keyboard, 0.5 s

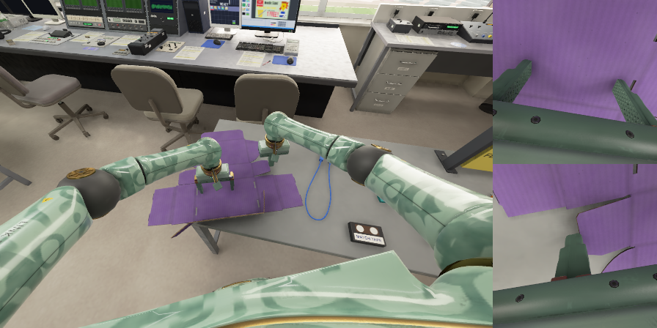R 105 589 454, 2 100 -1, -99 2 -14, 0. L -117 611 344, 1 100 -7, -99 0 -12, 109. Base. Head -11 53. Camera 626, 0 79 61, 100 0 0

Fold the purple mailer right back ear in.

R> a35 r29 s6 B 0 0 0.1
